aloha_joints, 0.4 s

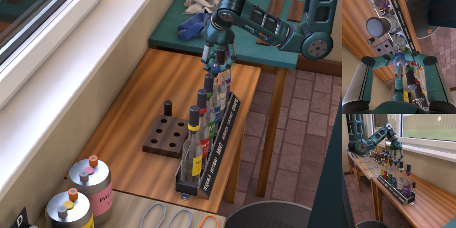R joints -29 -10 130 -39 -103 -121, 320 57 267, 0 0 -100, -71 71 0, 25, tips 0 -20 152, 20 12 151, -17 10 152. Torso joints 826. Base. Camera -208 1405 1174, 36 -71 -60, -88 -46 3
[-0.508, -0.180, 2.274, -0.686, -1.801, -2.112, 0.17, 0.000, -0.020, 0.152, 0.020, 0.012, 0.151, -0.017, 0.010, 0.152, 0.826, 0.000, 0.000, 0.000]

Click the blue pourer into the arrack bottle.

[-0.524, -0.186, 2.234, -0.686, -1.770, -2.075, 0.07, 0.000, 0.006, 0.137, -0.012, -0.007, 0.128, 0.016, -0.010, 0.127, 0.826, 0.000, 0.000, 0.000]
